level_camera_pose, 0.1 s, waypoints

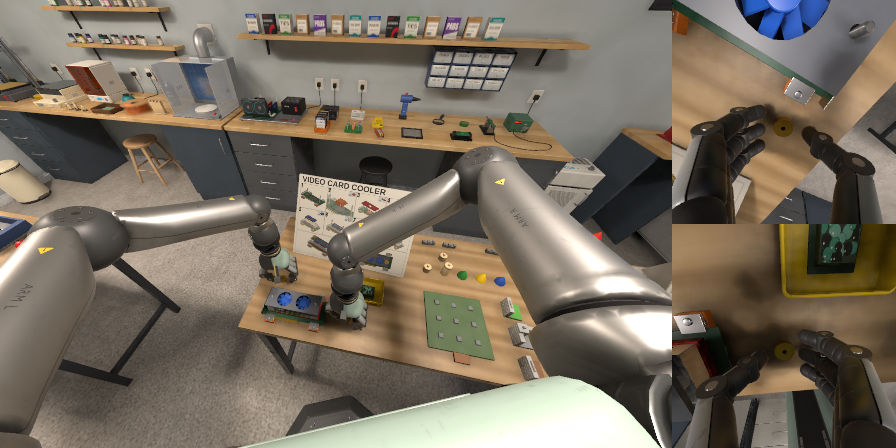R 33 682 263, 3 100 -1, 98 -4 -20, 35, tips 0 -28 145, 23 25 147, 0 25 147, -23 26 146. L -186 682 403, 4 100 1, -97 4 -24, 42, tips 0 30 145, 23 -29 146, 0 -29 147, -23 -29 147. Base. Head -10 46. Camera 708, 0 72 69, 100 0 0
R508670316503600499598496480035t500500500i500500500m500500500r500500500 L453670351504600501403504476042t500500500i500500500m500500500r500500500 B500500500 E500500

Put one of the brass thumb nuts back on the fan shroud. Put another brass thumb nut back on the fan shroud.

R508672316503600499598497479027t500508499i500496500m500496500r500497500 L454672351504600501403504477028t500490498i500505499m500506499r500506499 E502500
